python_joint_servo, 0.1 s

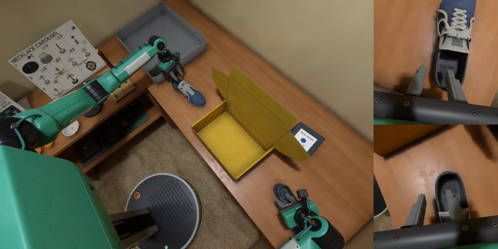R joints 22 26 -7 82 -127 93 -69, 615 -322 889, 11 43 -90, 97 -25 -1, 35. L joints 31 38 -16 65 63 -87 99, 643 451 880, 9 -37 -92, -97 -23 -1, 35. Torso joints 785. Base. Camera 427 -161 1724, 9 38 -92, 79 -59 -16
right.servo_j([0.386, 0.459, -0.131, 1.437, -2.217, 1.624, -1.199])
right.gripper.move(0.035)
left.servo_j([0.543, 0.661, -0.287, 1.126, 1.092, -1.519, 1.733])
left.gripper.move(0.035)
torso.move(0.785)
base.move(0.000, 0.000, 0.000)

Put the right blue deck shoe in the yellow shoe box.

right.servo_j([0.379, 0.424, -0.145, 1.383, -2.251, 1.572, -1.228])
left.servo_j([0.542, 0.632, -0.301, 1.084, 1.073, -1.480, 1.714])
